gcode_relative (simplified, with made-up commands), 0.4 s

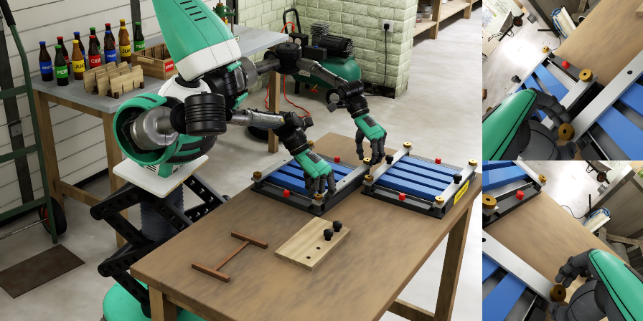R 515 -19 65, 0 0 -100, 99 -15 0, 29, tips 15 25 124, 24 69 125, 7 69 125, -10 40 66, -21 39 59. L 577 258 64, 0 0 -100, -91 42 1, 30, tips 15 -25 124, 23 -69 125, 6 -70 125, -10 -40 66, -22 -39 59. Base. Camera 995 -1469 940, -40 80 -45, 90 44 0

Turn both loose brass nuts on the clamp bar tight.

T1 G91 G1 X-0.7 Y-0.5 Z-0.6 A-0.2 B-0.2 C38.4 S28.7
T2 G91 G1 X0.1 Y-0.7 Z0.1 A0.0 B0.0 C38.3 S30.4
